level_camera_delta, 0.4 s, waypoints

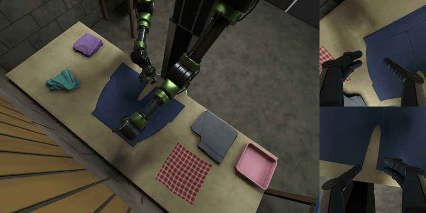R -4 967 548, -6 100 -5, -94 -4 33, 46, tips 0 -32 146, 12 31 146, -12 31 146. L -98 926 183, 3 99 -12, -37 12 92, 45, tips 0 32 145, 12 -31 147, -12 -31 147. Base. Camera 1113, 8 93 35, 100 -8 0

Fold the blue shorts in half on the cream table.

R645492440505527494501t500500500i500500500m500500500 L506490479505467503501t500500500i500500500m500500500 B500500500
